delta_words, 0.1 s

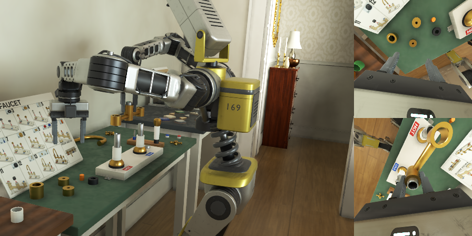R -172 274 1444, -1 100 0, -91 -1 -42, 35. L -316 321 1126, 0 100 0, 92 0 38, 70. Base. Camera 502, 1 20 98, 100 -6 0

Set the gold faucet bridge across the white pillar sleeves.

R right 7 down 4 near 9 tipaway 0 close 11 L right 0 B500500500
